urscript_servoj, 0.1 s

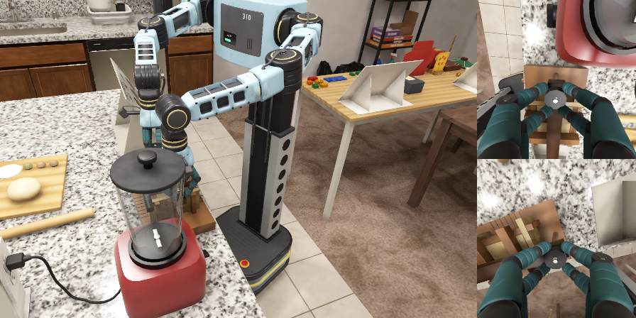R joints 80 -3 -91 52 -98 84 6, 530 43 161, -1 0 -100, -63 -78 1, 14, tips 19 -15 131, 19 14 130, -19 16 130, -19 -17 131. L joints 83 29 -94 50 -90 80 3, 614 260 162, 0 0 -100, 95 -31 0, 20, tips 19 16 131, 19 -20 131, -19 -12 129, -19 10 128. Torso joints 893. Base. Camera 1023 826 729, -62 -55 -56, -69 73 5
servoj([1.3964, -0.0609, -1.5859, 0.9152, -1.7031, 1.4662, 0.0971]) # right
rq_move(224) # right
set_thumb([0.019, -0.015, 0.131]) # right
set_index([0.019, 0.014, 0.130]) # right
set_middle([-0.019, 0.016, 0.130]) # right
set_ring([-0.019, -0.017, 0.131]) # right
servoj([1.4476, 0.5095, -1.6382, 0.8771, -1.5683, 1.4005, 0.0504]) # left
rq_move(210) # left
set_thumb([0.019, 0.016, 0.131]) # left
set_index([0.019, -0.020, 0.131]) # left
set_middle([-0.019, -0.012, 0.129]) # left
set_ring([-0.019, 0.010, 0.128]) # left
set_torso([0.893])
set_base([0.000, 0.000, 0.0000])

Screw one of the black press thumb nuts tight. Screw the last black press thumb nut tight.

servoj([1.3960, -0.0659, -1.5862, 0.9069, -1.7028, 1.4664, 0.0920]) # right
rq_move(192) # right
set_thumb([0.019, -0.023, 0.131]) # right
set_index([0.019, 0.021, 0.130]) # right
set_middle([-0.019, 0.022, 0.130]) # right
set_ring([-0.019, -0.024, 0.131]) # right
servoj([1.4475, 0.5099, -1.6380, 0.8669, -1.5685, 1.4024, 0.0377]) # left
rq_move(186) # left
set_thumb([0.019, 0.022, 0.131]) # left
set_index([0.019, -0.024, 0.131]) # left
set_middle([-0.019, -0.024, 0.131]) # left
set_ring([-0.019, 0.025, 0.131]) # left
